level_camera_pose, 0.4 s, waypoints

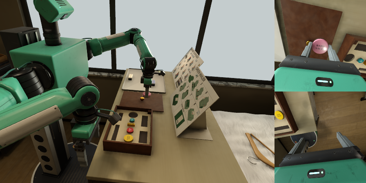R -134 436 387, 0 100 0, -10 0 -100, 110. L 88 549 950, 1 100 1, -9 1 -100, 52. Base. Camera 1469, 2 49 87, 100 -4 0
R467609347500600500490500400110 L522637488501600501491501400052 B500500500

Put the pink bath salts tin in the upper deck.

R467609346 L503636452501600501491501400047
